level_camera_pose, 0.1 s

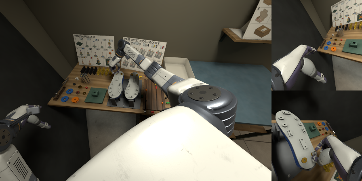R -169 535 578, 0 100 0, -88 0 -47, 11, tips 15 28 124, 15 66 125, 6 44 74, -10 40 66, -21 39 60. L -436 417 146, -5 98 20, 69 18 -70, 96, tips 15 12 123, 21 -106 124, 4 -106 125, -13 -107 122, -28 -104 102. Base. Head -40 54. Camera 669, 0 81 58, 100 0 0
R458634394500600500412500453011t500500500i500500500m500500500r500500500l500500500 L391604286495598520569518430096t500500500i500500500m500500500r500500500l500500500 B500500500 E500500

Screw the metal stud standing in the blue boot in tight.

R458634394500600501413500452011m500499500
